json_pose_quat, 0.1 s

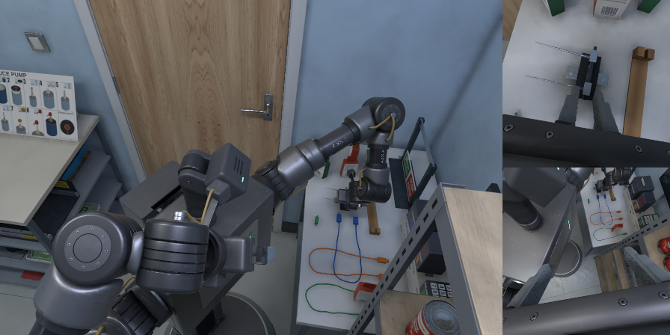R 236 -83 632, -9 54 -83, 84 49 23, 110. L 197 588 58, -26 43 -87, 86 52 0, 22. Base. Camera 446 -288 1160, -43 52 -74, 76 64 0
{"right": {"position": [0.236, -0.083, 0.632], "rotation": [0.176, -0.450, -0.845, -0.228], "gripper": 0.110}, "left": {"position": [0.197, 0.588, 0.058], "rotation": [0.226, -0.475, -0.841, -0.125], "gripper": 0.022}, "base": [0.000, 0.000, 0.000]}

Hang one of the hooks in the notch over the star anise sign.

{"left": {"position": [0.193, 0.593, 0.048], "rotation": [0.226, -0.476, -0.841, -0.126]}}
